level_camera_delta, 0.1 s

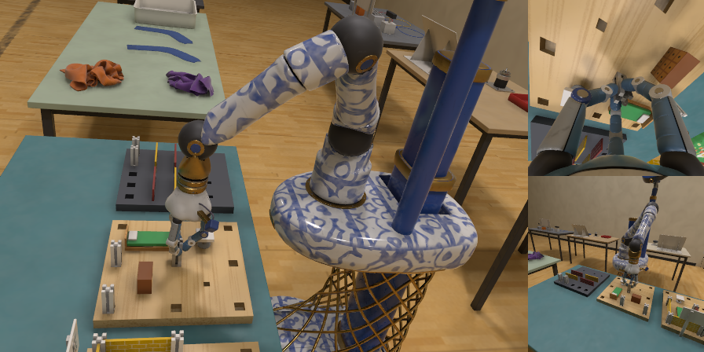R -81 641 743, -6 100 -3, -99 -6 -11, 10, tips 0 -5 145, 16 8 146, -14 8 145. Base. Camera 692, 8 51 86, 99 -15 0

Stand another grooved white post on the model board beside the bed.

R500505500500500500490t499510494i480493489m520491488 B500500500
